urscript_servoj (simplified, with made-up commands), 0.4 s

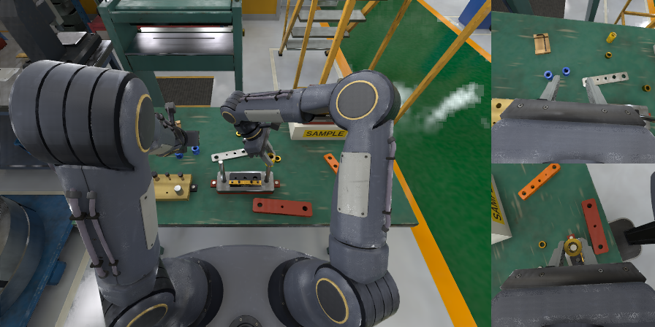R joints -16 53 21 85 -49 92 -18, 451 -85 191, -14 -49 -86, -97 26 0, 31. L joints -50 37 -59 121 -58 -12 63, 527 202 207, 67 0 -74, 0 -100 0, 52. Torso joints 582. Base. Head 0 56. Camera 44 0 764, 56 0 -83, 0 -100 0
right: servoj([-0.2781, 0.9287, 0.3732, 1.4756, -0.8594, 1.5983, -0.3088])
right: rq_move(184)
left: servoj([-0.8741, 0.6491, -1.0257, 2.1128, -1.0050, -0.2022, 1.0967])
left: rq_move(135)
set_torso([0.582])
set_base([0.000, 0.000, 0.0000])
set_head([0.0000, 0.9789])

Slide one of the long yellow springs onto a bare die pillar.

right: servoj([-0.2636, 1.0290, 0.3313, 1.4982, -0.9033, 1.4855, -0.2571])
right: rq_move(255)
set_base([0.000, 0.000, -0.0002])
